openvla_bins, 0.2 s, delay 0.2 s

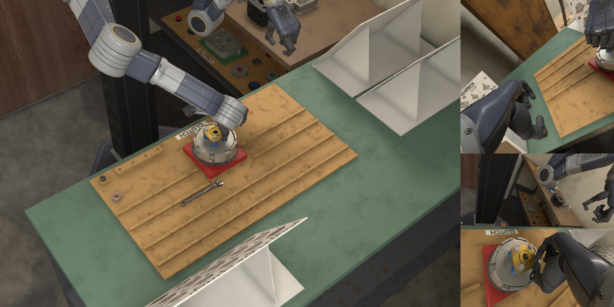R -12 -60 1617, -3 62 79, 11 -78 62, 0, tips 18 35 105, 19 55 108, 6 44 72, -10 40 64, -21 39 58. L 142 -303 1706, -4 65 76, -62 -61 50, 24, tips 16 -20 106, 16 -74 108, 6 -44 74, -10 -40 66, -22 -39 59. Base. Camera 1303, 3 -65 -76

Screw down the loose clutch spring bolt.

128 128 128 126 164 168 1 128 128 128 128 128 128 128 128 127 128 128 127 128 127 127 128 128 128 128 128 128 65 128 128 128 128 128 128 128 128 128 128 128 128 128 128 128 128 128 128
